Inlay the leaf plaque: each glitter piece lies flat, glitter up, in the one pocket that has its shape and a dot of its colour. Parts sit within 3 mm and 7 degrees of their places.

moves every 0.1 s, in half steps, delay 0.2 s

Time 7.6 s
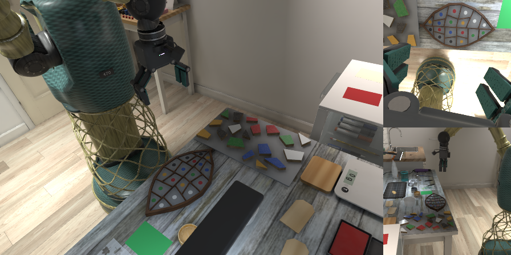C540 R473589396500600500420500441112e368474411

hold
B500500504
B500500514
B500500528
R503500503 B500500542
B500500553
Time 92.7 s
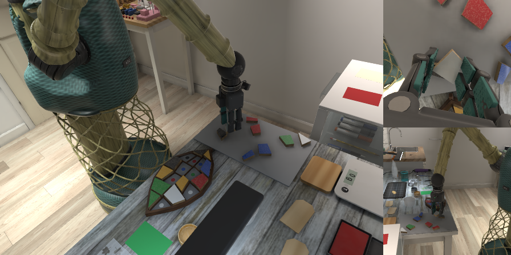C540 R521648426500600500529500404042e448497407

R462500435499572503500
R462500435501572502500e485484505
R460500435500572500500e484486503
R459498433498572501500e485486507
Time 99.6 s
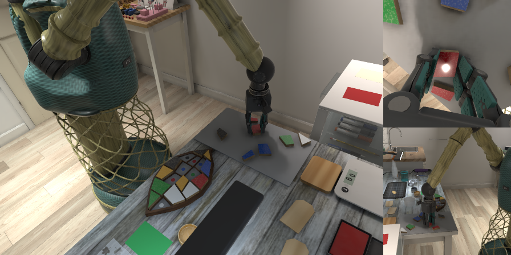C540 R545656430500600500400500509035e472505451

R498472501
R492474496500494500500
R484476489500486500500
R467484477500470500500
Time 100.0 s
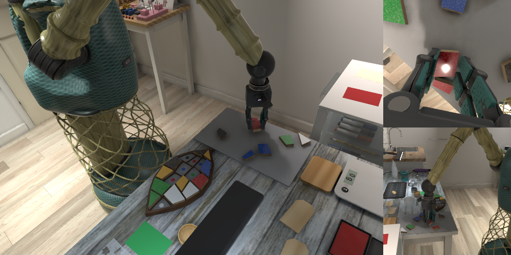C540 R545650430500600500400500507035e469501451

R451490466500456500500
R434494454500444500500
R426498448500434500500
R421500446498430501500
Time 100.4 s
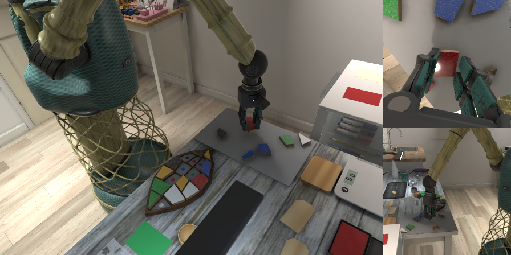C540 R535648423501600500403501477035e462495440

R421500444499430503500
R419500446499430503500e440484408
R421500446500430500500
R421500444500430500500
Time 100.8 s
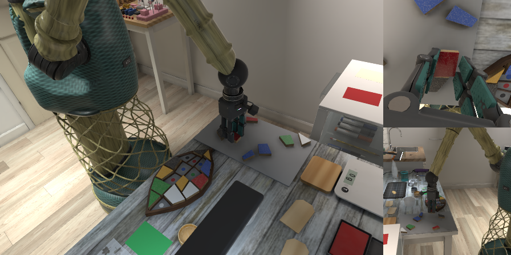C540 R518648411500600500428500430035e450491420

R421500444499430503500
R421498446499430503500
R419500446499430503500
R419500445498430501500
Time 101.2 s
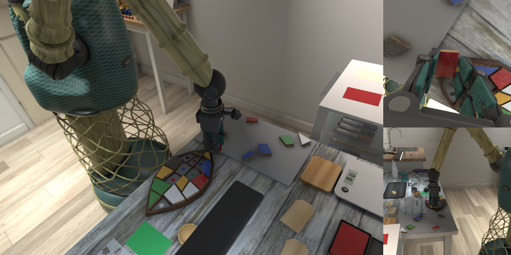C540 R500648399500600501474501403035e434489401

R421500446498430501500e411508420
R422500448499430503500e404514418
R422502448501432502500e404518424
R432504453500440500500e414518438
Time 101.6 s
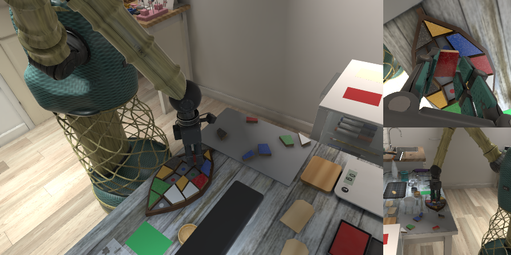C540 R483648387500600500527500404035e415491384

R443508462498450501500e431520451
R462512473499464503500e460518469
R476514485499478503500e484512482
R491508492
